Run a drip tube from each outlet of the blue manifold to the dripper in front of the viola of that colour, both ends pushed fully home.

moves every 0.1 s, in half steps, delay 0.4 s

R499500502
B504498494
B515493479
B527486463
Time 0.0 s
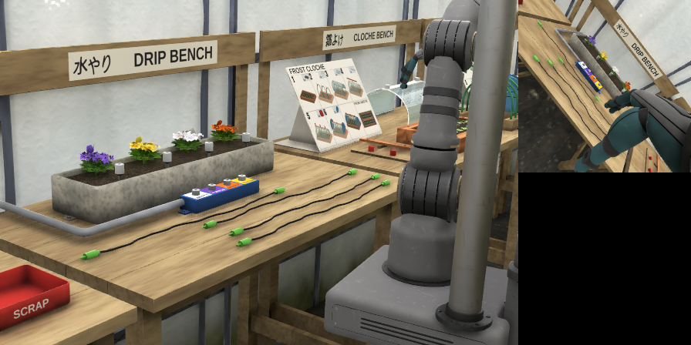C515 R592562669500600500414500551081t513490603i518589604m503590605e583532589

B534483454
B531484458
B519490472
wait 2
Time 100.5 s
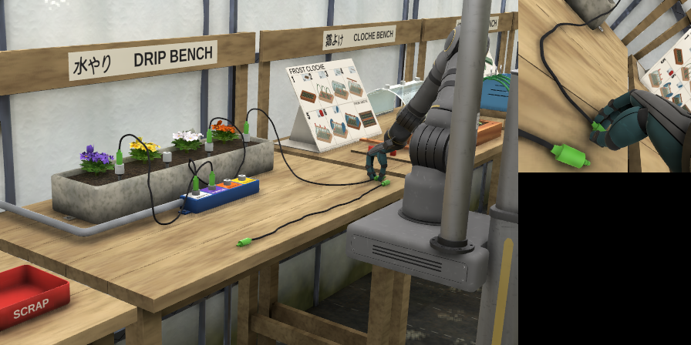C515 R586642765504600502440501580011t513526605i520550605m505550606e619542690

Rt502521493i498492496m500490496
Rt502521492i498491496m499490495
R500498500i498490496
R500492500
R500478500
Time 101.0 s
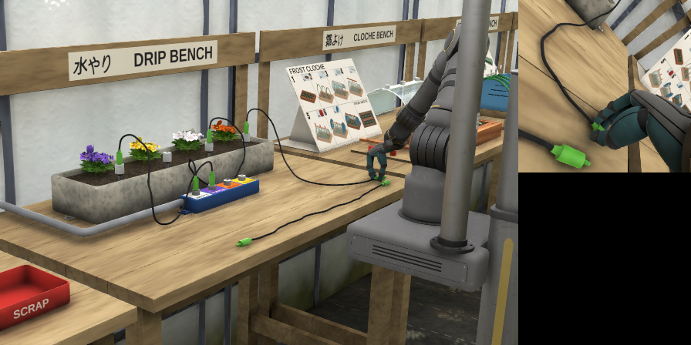C515 R586642765504600502440501580008t513528605i520547606m506549605e619542690

R500460500
R500450500
R500448500
R497460500
hold
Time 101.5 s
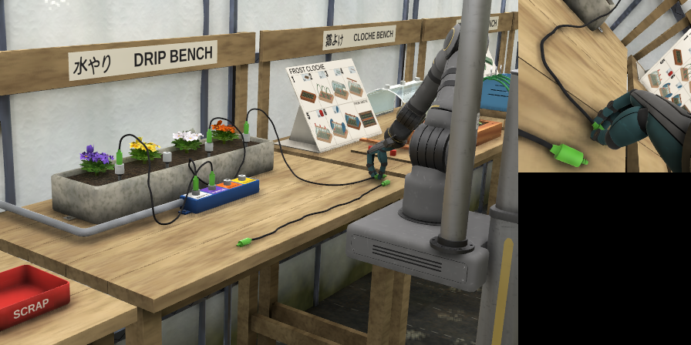C515 R586639765505600502440501580007t513528605i520547605m505549605e618540688

R499492502
hold
hold
hold
R481482498500502507500
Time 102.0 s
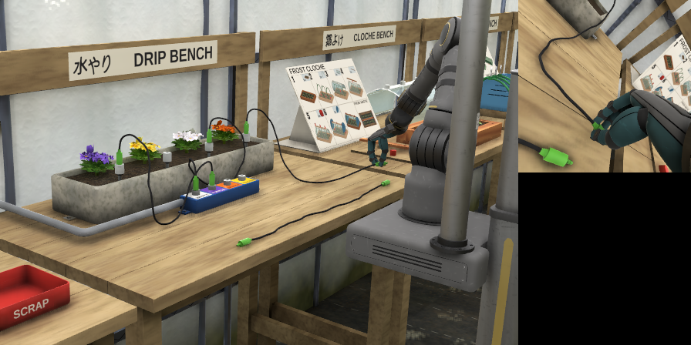C515 R586631765505600502440501580007t513528605i520547605m505549605e614537684

R458468498498506519500
R422470496494514534500
R394488494492520547500
R373504491490522555500
R367510489491524561500
R366510487491524561500
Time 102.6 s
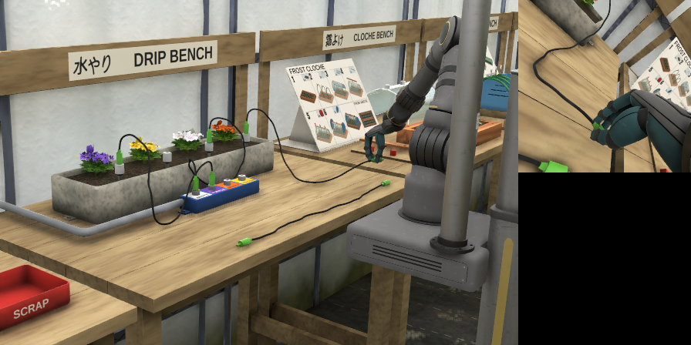C515 R580627764495600501443496582007t513528605i520547605m505549605e614536682

R366506480491524561500
R375498459490524555500
R385488436493522552500
R395478417493520548500
R400474407495518546500e512660550
